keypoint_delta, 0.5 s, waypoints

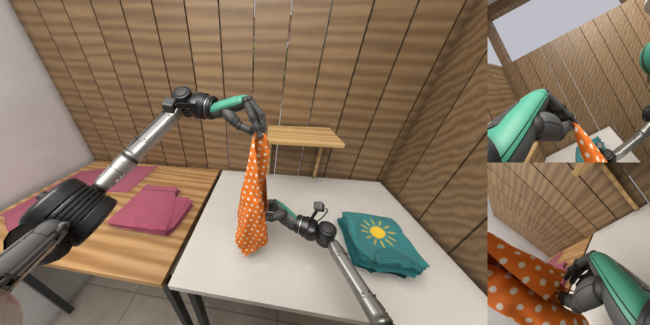R 36 430 396, -99 6 -9, -9 1 100, 21, tips 15 29 125, 21 66 125, 4 66 125, -12 64 122, -28 67 109. L 35 139 374, 64 69 -34, -70 70 11, 0, tips 13 -48 122, 22 -48 125, 4 -46 124, -13 -47 122, -28 -49 109. Base. Camera 1393, 0 50 86, 100 1 0

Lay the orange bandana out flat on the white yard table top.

R498498496498501517501501483t500509500i500490500m500491500r500489500l501490500 L500500500t508468481i496522487m501509495r500499500l500500500 B500500500
